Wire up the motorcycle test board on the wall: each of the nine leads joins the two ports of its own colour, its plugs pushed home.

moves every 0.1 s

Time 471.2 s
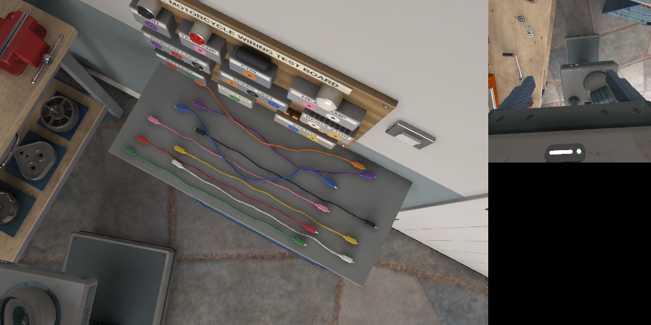C581 R343700276500600500598500483110e368672197

hold
B500500498
B500500492
B500500483
B500500474
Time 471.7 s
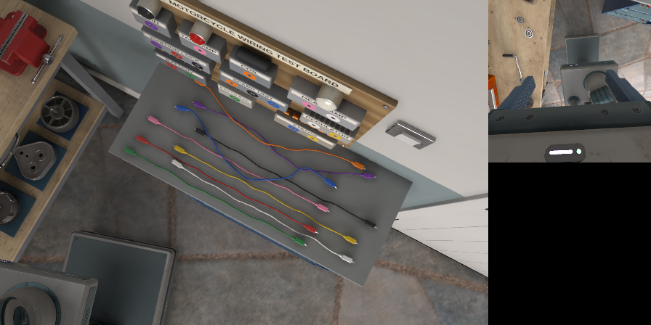C581 R345700276500600500598500481110e368672197

R501500500 B500500466
B500500458
B500500451
B500500445
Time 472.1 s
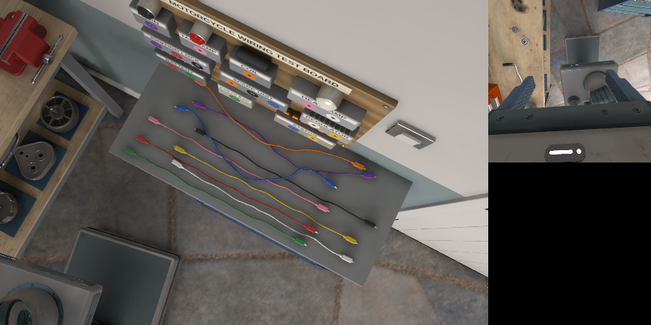C581 R355700278501600500595500470110e370672197

R501500500 B500500439
B500500433
B500500427
B500500423
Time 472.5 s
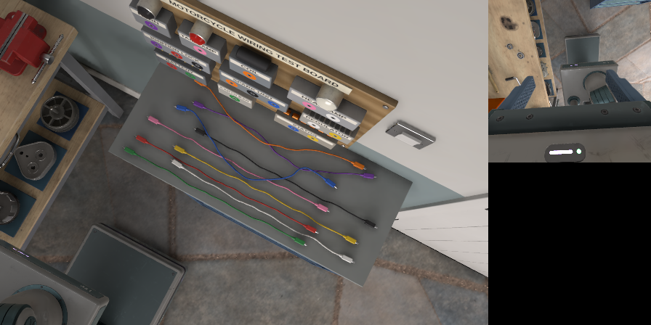C581 R373700278500600500588500452110e371672195

B500500419
B500500416
B500500414
B500500413
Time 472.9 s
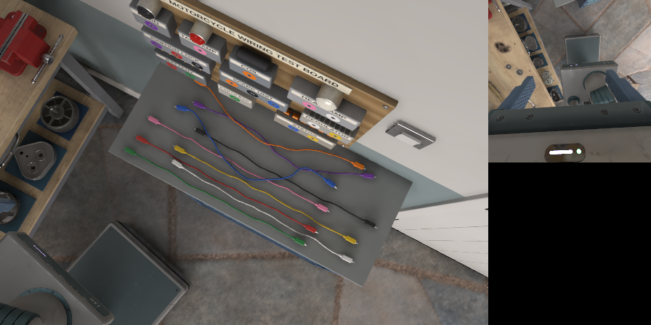C581 R394700273500600500574500433110e373672194

B500500413
B500500413
B500500414
B500500416
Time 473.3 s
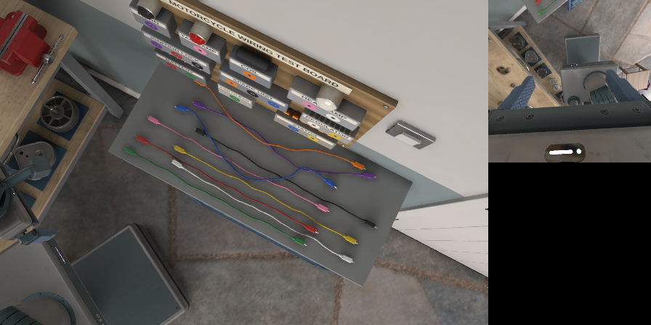C581 R414700263500600500555500416110e374672192

B500500419
B500500423
B500500427
B500500433
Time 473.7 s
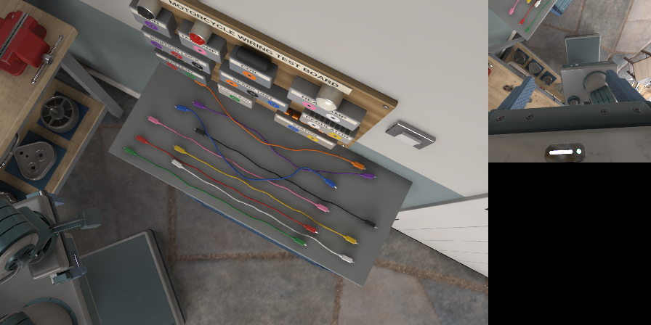C581 R430700250500600500535500406110e375672189

B500500439
B500500446
B500500452
B500500459
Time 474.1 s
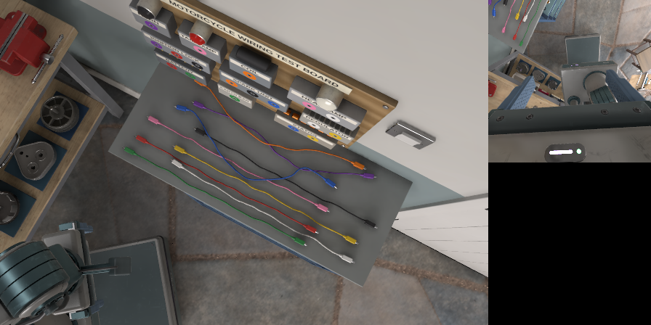C581 R439700239500600500519500402110e375672188

B500500467
B500500476
R500500501 B500500484
B500500492
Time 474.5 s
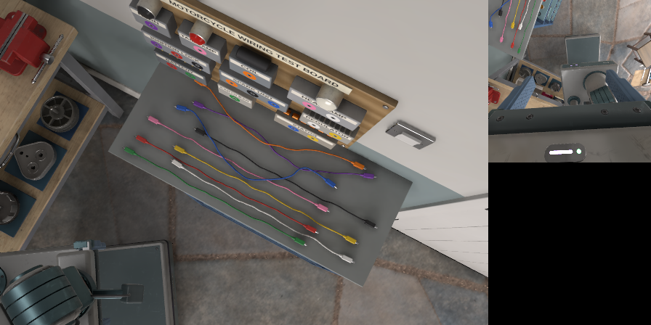C581 R443700233500600500511500401110e375672187

B506500498
B518500501
B535500501
R504501500 B548500501
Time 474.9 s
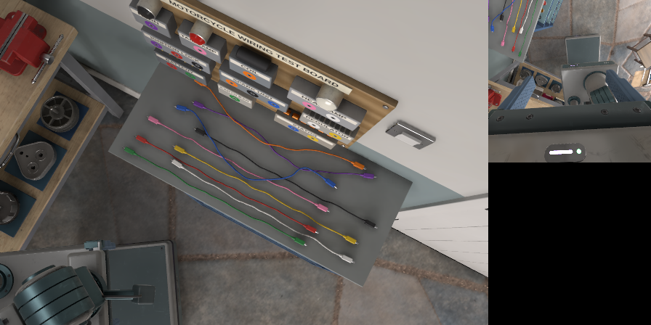C581 R447700233501600500511500401110e382672188

B555500501
B555500501
B550500501
B538500501
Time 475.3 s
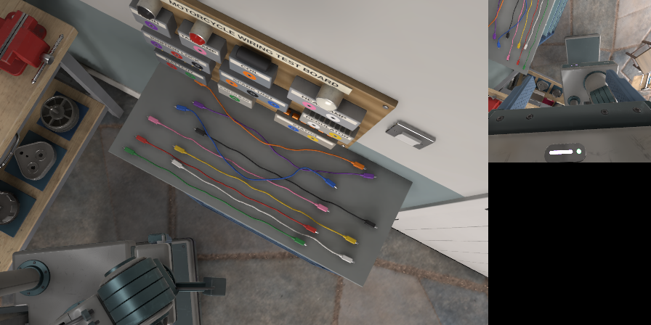C581 R470700236500600500511500401110e404672190

B522500500
B507500502
B500500508
B498500518
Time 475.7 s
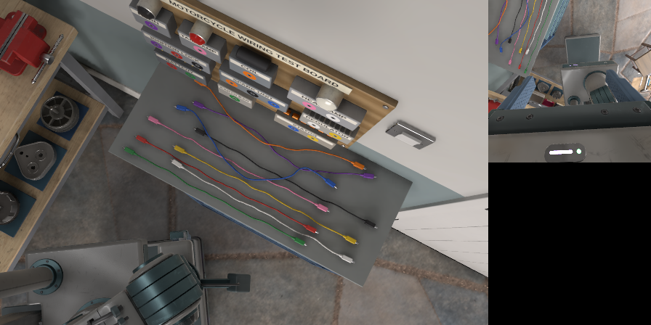C581 R478700237500600500511500401110e410672191

B500500529
R501500501 B500500539
R499500501 B500500548
B500500556
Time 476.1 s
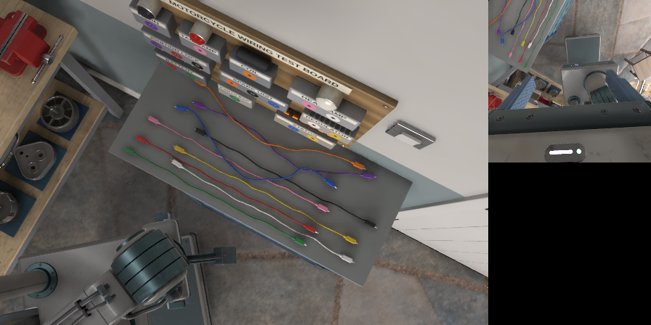C581 R472700245500600500522500402110e410672192

B501500563
B501500569
B500500574
B500500579
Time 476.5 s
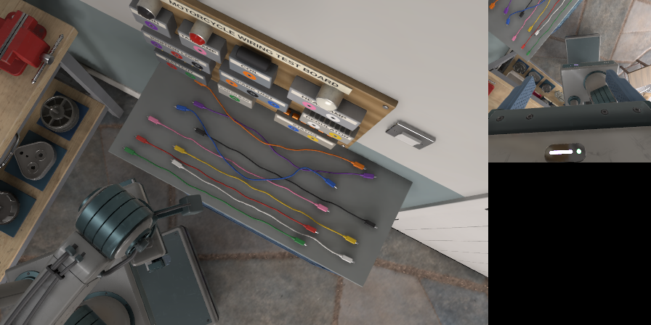C581 R461700258500600500540500409110e409672194

R499500500 B500500583
B500500585
B500500585
B500500584
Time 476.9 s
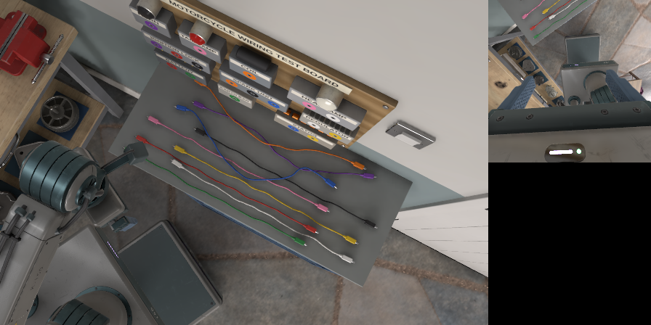C581 R445700270500600500559500419110e409672196

B500500583
B500500580
B500500575
B500500569
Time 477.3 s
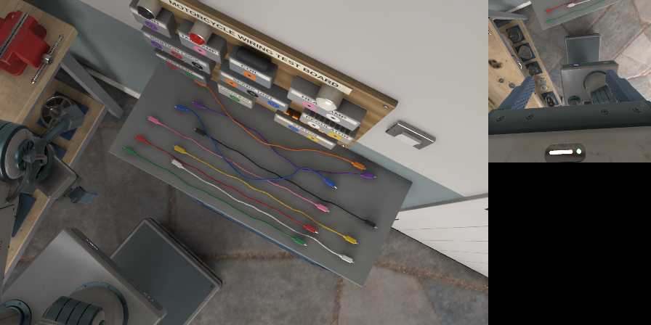C581 R423700279500600500578499437110e407672198

B500500563
B500500555
B500500546
B500500537
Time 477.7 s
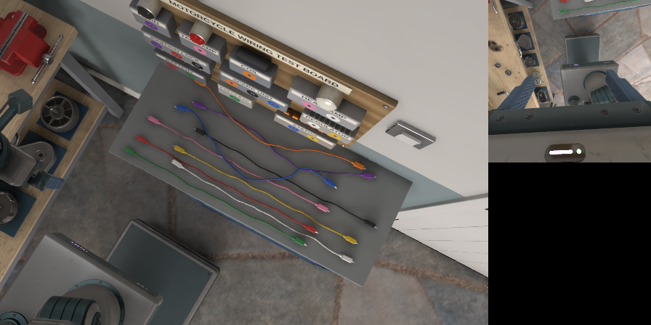C581 R410700281501600500586499449110e406672199

R501500500 B500500528
B500500518
R501500500
hold
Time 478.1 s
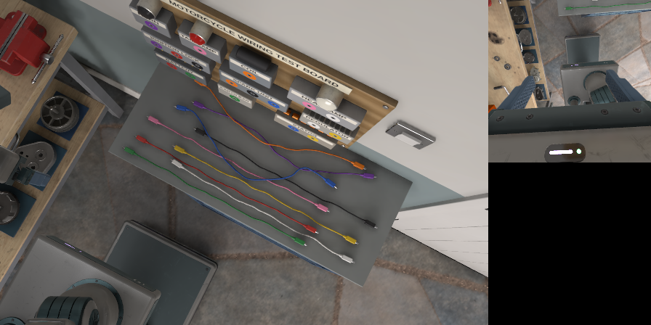C581 R403700282501600500590499456110e406672200

hold
hold
hold
R505505501500500500460
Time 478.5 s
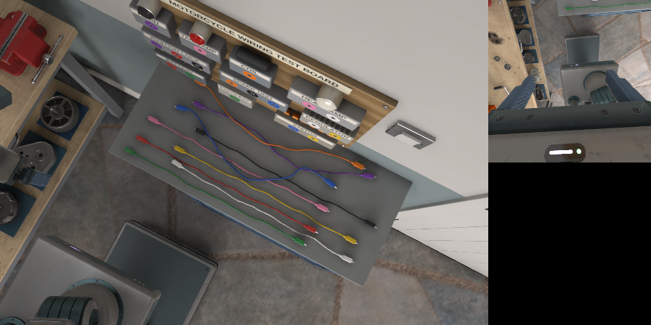C581 R403700282500600500590500456110e406672200

R512511502500501500460
R523520505502502499460
R533528507503503498460
R539534508505505497472
